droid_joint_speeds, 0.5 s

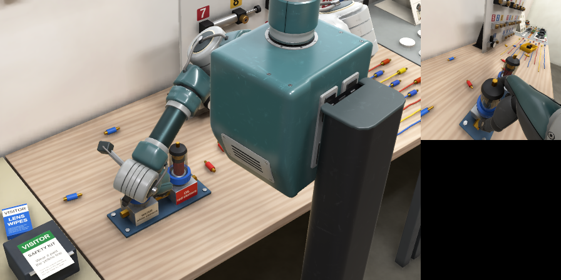R joints 63 1 -119 91 -138 106 18, 419 38 80, 45 6 -89, 13 -99 0, 71, tips 15 3 124, 24 89 126, 6 90 125, -10 40 66, -22 39 60. Torso joints 859. Base. Camera -480 708 1136, 55 -55 -63, -71 -71 1

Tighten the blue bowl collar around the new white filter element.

[0.09, 0.09, -0.15, 0.23, -0.26, -0.15, -0.21, 0.25, 0.000, 0.000, 0.000, 0.000, 0.000, 0.000, 0.000, 0.000, 0.000, 0.000, 0.000, 0.000, 0.000, 0.000, 0.000, -0.003, 0.000, 0.000, 0.000]
